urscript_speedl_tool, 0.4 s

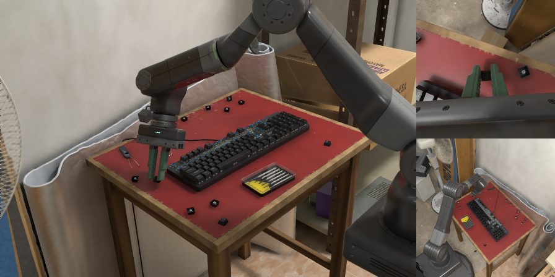R -162 676 1022, -18 88 -45, -93 0 37, 15. Base. Camera 710, -2 49 87, 100 5 0

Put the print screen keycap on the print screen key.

speedl(in_tool([-0.072, -0.067, -0.193, -0.11, 0.01, 0.18]), a=5)
rq_move(225)
set_base([0.000, 0.000, 0.000])
